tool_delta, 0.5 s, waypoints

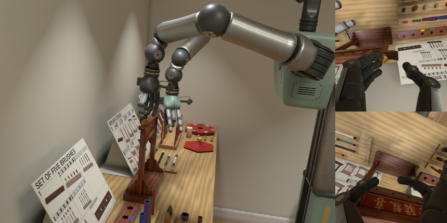R 48 453 1487, 1 100 0, 26 0 -97, 36, tips 0 -34 131, 23 102 129, 0 20 131, -23 102 129. L -55 350 1300, -7 100 1, -34 -1 -94, 44, tips 0 34 145, 23 -28 147, 0 -28 147, -23 -27 147. Base. Camera 743, 2 25 97, 100 -9 0

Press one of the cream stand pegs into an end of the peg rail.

R513475533499500498483t500512498i500500500m500496500r500501500 L489463513501498417488t500492500i500503500m500502500r500503500 B500500500
